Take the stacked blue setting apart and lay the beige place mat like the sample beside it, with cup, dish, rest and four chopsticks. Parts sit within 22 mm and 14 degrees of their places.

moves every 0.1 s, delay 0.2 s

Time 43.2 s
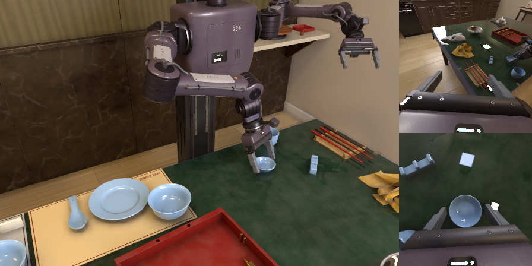C530 R554665477530591473434500424092e471580459 L655606553495550413400503508110e592573657

R499500500500501500474
hold
hold
hold
hold
hold
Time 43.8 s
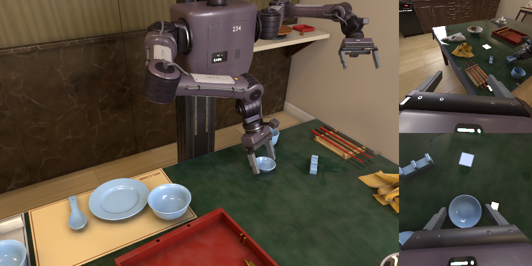C530 R554665477530592473434500425088e472581459 L655606553495550413400503508110e592573657

R499498500
R499491501
R499482501
R499471500e501481498
R499462500e503467500
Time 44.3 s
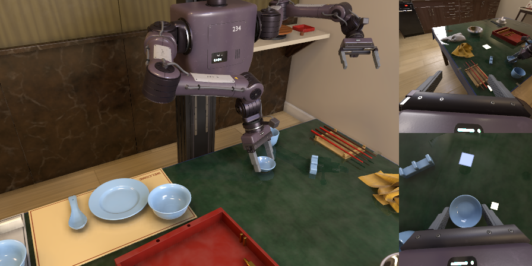C530 R554664477530591473434500425076e472580459 L655606553495550413400503508110e592573657

R499467501e502469501
R499478501e502478501
R499489500e501487501
Re501494501
hold
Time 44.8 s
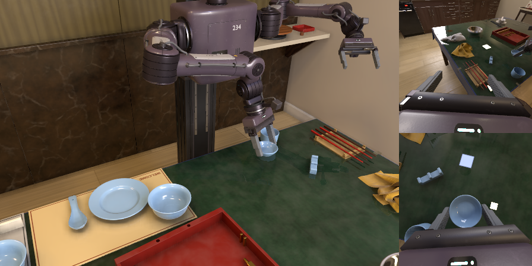C530 R554648477530591473434500425076e472567459 L655606554495550413400503508110e592572657

hold
hold
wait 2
R498500501
hold
hold
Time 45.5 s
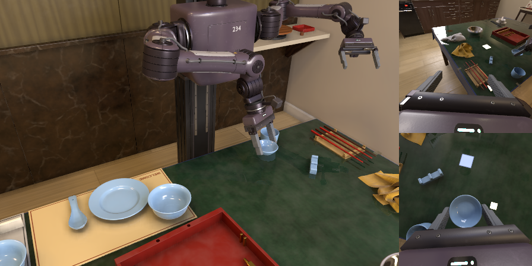C530 R554648477530592473434500425076e472565459 L655606553495550413400503508110e592573657

R499499500
hold
R496499498
R490498494500502499500
R480497487500506499500
R469497478500509500500e472491501
R462496473500511500500e463487503
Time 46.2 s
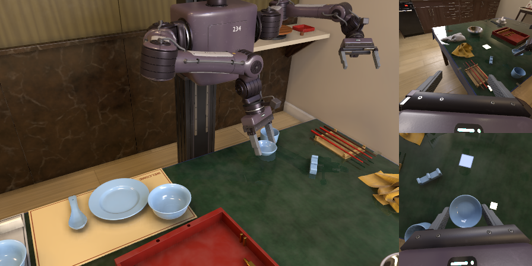C530 R552647476530591473433500426076e470565459 L655606553495550413400503508110e592573657

R458495470500512500500e458491506
R456496469500513500500e457499508
R455497469500513500500e456502511
R455498469500513500500
R456499469500513501500
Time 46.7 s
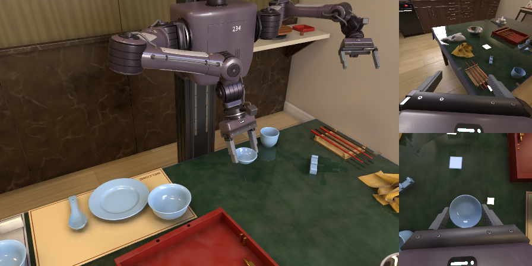C530 R532646461524591467419500442076e448562462 L655606553495550413400503508110e592573657

R456499469500513501500
R456499469500513500500
R456499469499513500500
R456499469499513500500
R456500469500513500500
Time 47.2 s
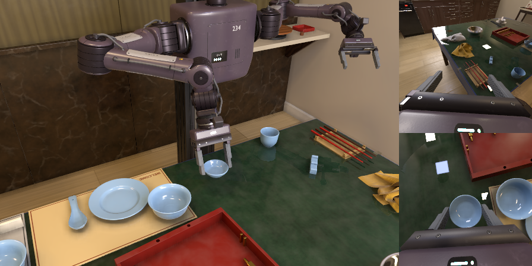C530 R508645444515592463407500464076e426565471 L655606553495550413400503508110e593573657

R456500469500513500500
R456500470500513500500
R456500470500513500500
R456500470499513500500
R456499470499513500500
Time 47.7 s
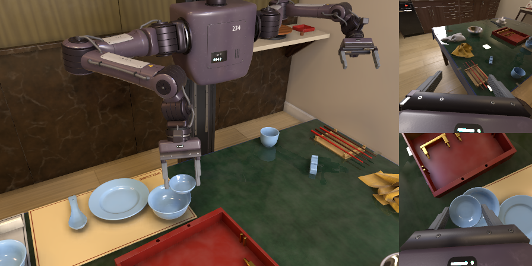C530 R484645426505592460401500488076e413569481 L655606553495550413400503508110e593573657

R457500470500513500500
R458502471500513500500
R465511476500510500500
R476524485499507500500
R487532492499504501500
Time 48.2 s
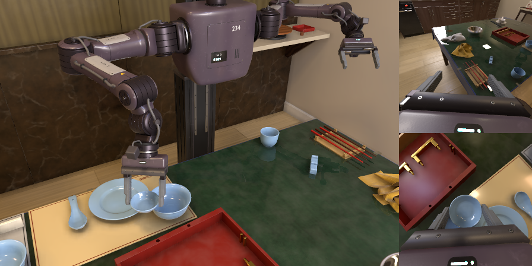C530 R460646410495592460401501513076e409571486 L655606553495550413400503508110e593573657

R495533498e507501492
R500527500
R501517501
R500510502500500499510
R500504501500500499509
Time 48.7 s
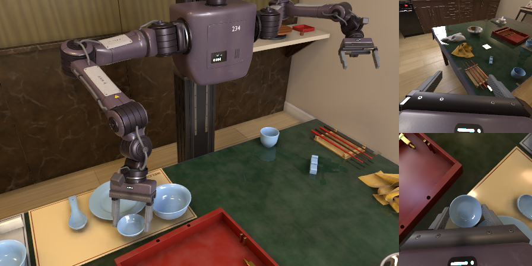C530 R453662405492591460402500520076e411572483 L655606553495550414400504508110e593573657

hold
hold
hold
hold
hold
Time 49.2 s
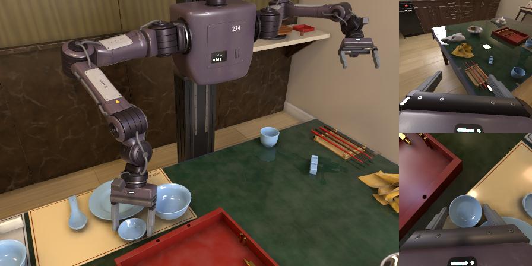C530 R453665405492592460402500520086e411573483 L655606553495550413400504508110e593573657

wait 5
R500499501
hold
hold
R500499500
hold
R500498501
R500492504
R501484507
R501472510
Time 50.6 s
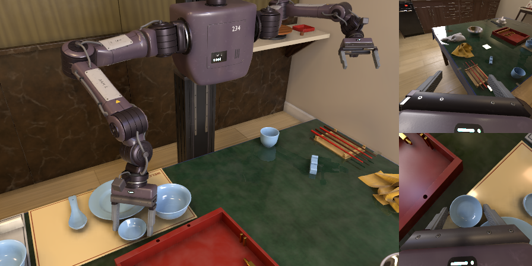C530 R453664405493592461402500520085e411573483 L655606553495550414400504508110e593573657

R502464513500500500460
R505465511500498500460
R509472509500495501460
R517484509500490501500
R525494510500485501460
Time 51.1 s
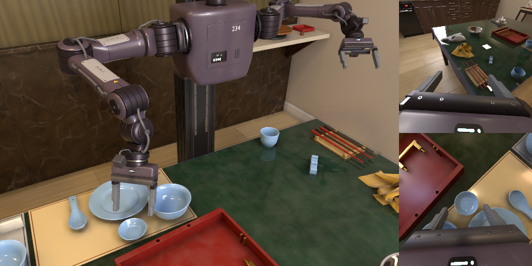C530 R455650410493591460402501518085e407572488 L655606553495550413400504508110e593573657

R529498512500483501469
R531499513500482501500
R532499514499481501500
R532499514499481500500
R532498514500481500500
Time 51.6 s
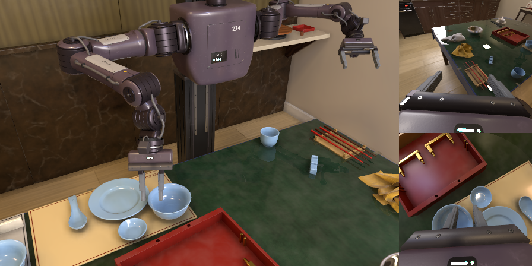C530 R468645415502591459400498491034e408571487 L655606553495550414400504508110e593573657

R532499514500481500500
R531499514500481500500e508494493
R532499514500481499500
R531499513500481499500
R531500515501481499500
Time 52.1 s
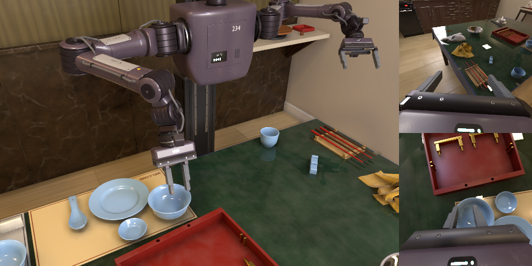C530 R486645423516591462410497456034e411570483 L655606553495550414400503508110e593573657

R531499514500482499500
R531499514500482499500
R531499515501481499500
R530499515501481499500
R530499515501481499500
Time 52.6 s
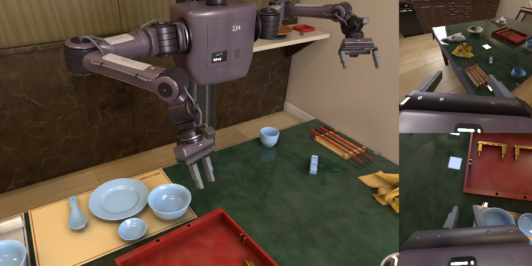C530 R504645430530591471432499427034e416568478 L655606553495550413400503508110e593573657

R530499515501481499500e519494487
R529500515501482499500
R529499514501482498500
R529499515502481499500
R529499515502481499500
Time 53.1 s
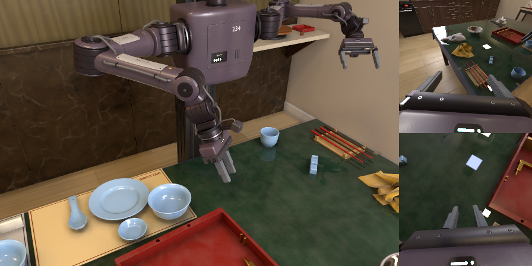C530 R522645438539591485462501407034e425566471 L655606553495550413400504508110e593573657

R529500516501481499500
R529500516501481499500
R529499515501481500500
R529499515501482500500e534493490
R528499515501482499500
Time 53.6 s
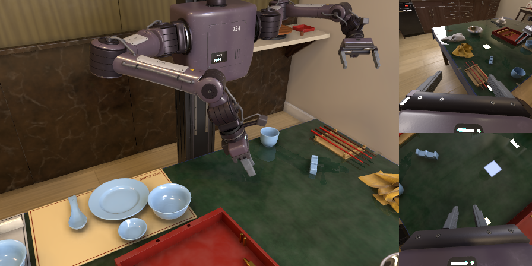C530 R538645447543590503498504400034e439565464 L655606553495550414400503508110e592573657

R528499515500481499500
R528499515500481499500
R528499515500482500500
R528499515500482500500
R528499515500481499500
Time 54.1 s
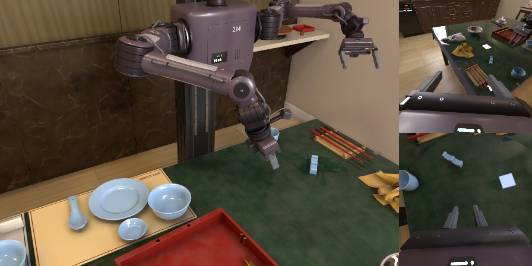C530 R555645455539590519534505406034e457562460 L655606553495550413400503508110e592573657

R528499515500481499500
R528499514500481499500
R528499514499482498500
R528499514499482498500
R527500514499481498500
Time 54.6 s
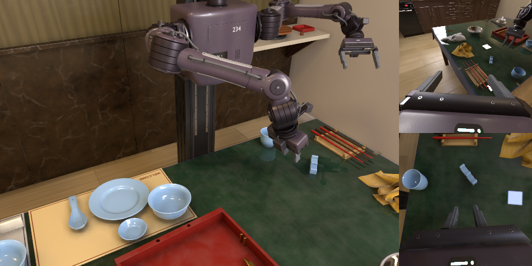C530 R572645463530590532565505424034e480560461 L655606553495550414400503508110e592573657

R528500515499481498500
R527501515499482498500
R526505514499483498500
R521516514499487499500
R515526514500491499500
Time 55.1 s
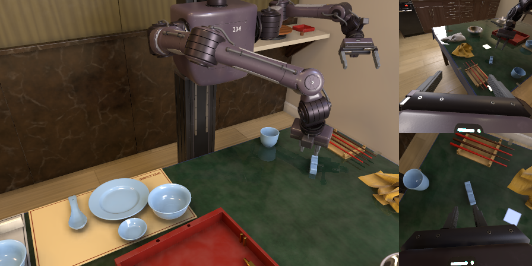C530 R588645470520590540588501452034e503559470 L655606553495550414400503508110e592573657

R508526510
R503519506
R499509503499500500500
R498502502
hold
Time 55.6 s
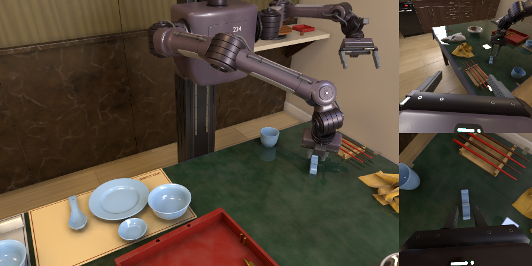C530 R596656476515589542594500466034e516566477 L655606553495550414400503508110e592573658

R499499500
hold
R499500501
R499504502
R500508503
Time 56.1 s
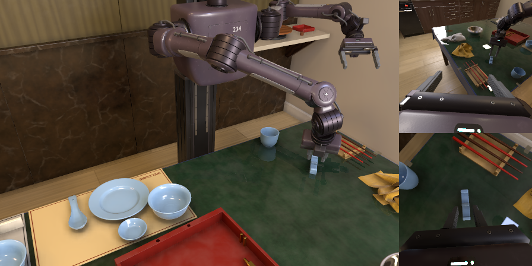C530 R596657476515590542594500466034e516567478 L655606553495550413400503508110e592573657

R501512505
R501515506
R500514506
R500509505
R499504503
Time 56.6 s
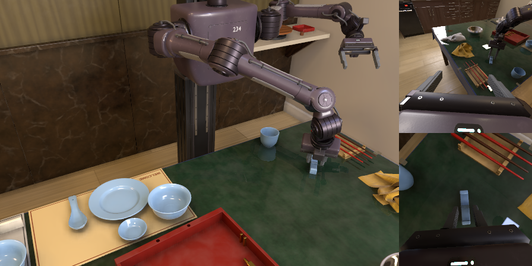C530 R597663478515590542594500466034e517570479 L655606553495550413400503508110e592573658

hold
hold
R499499500500500499477
hold
hold
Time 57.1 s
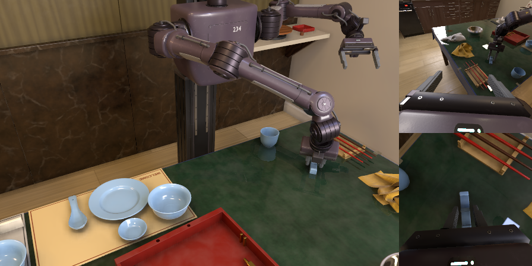C530 R597665480515590542594500466034e518572479 L655606553495550413400503508110e592573658

hold
hold
hold
hold
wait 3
R498498501
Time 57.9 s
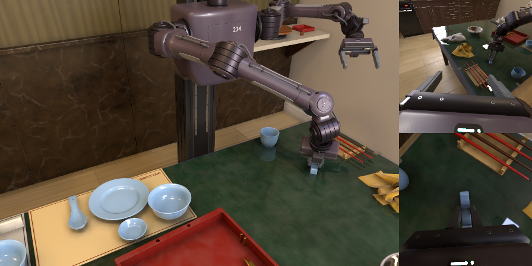C530 R597665479515590542594500466021e518572479 L655606553495550413400503508110e592573658

R498491501
R499482500
R499470501
R498462501
R498467501
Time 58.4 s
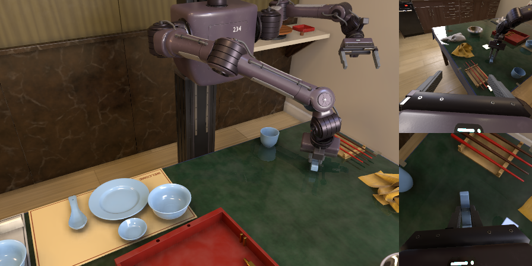C530 R597660479516590542594500466021e517569478 L655606553495550413400503508110e592573658

R499477501
R499489501
hold
hold
hold
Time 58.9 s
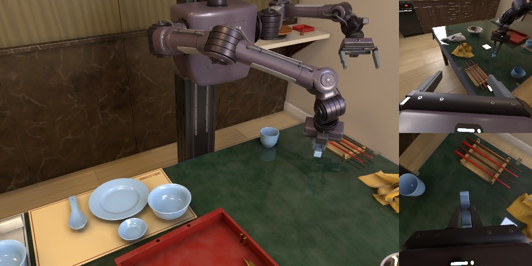C530 R597648480515590542594500466021e514561477 L655606553495550413400503508110e592573657

R498499501
hold
R496499499500502500500
R492498497500504501500
R484498493501508501500
R477497490501513501500
